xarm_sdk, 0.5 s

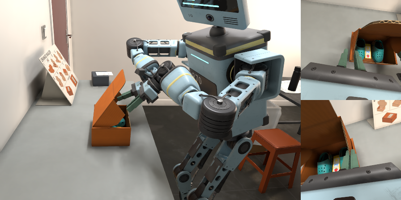R 482 -101 134, 89 -14 -44, -16 -99 -2, 2. L 482 122 187, 68 -9 -72, -22 -97 -8, 19. Base. Camera 689 964 594, -30 -87 -39, -95 29 8
right.set_servo_cartesian([481.6, -101.2, 134.3, -177.6, -63.7, -11.6])
right.set_gripper_position(18)
left.set_servo_cartesian([481.8, 121.8, 186.9, -173.4, -43.2, -17.1])
left.set_gripper_position(150)
base.move(0.0, 0.0, 0.0)

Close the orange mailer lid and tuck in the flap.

right.set_servo_cartesian([482.1, -101.3, 134.1, -178.0, -64.0, -11.4])
right.set_gripper_position(0)
left.set_servo_cartesian([474.7, 145.6, 229.4, -165.1, -29.3, -37.3])
left.set_gripper_position(204)
base.move(0.0, -0.1, 0.0)
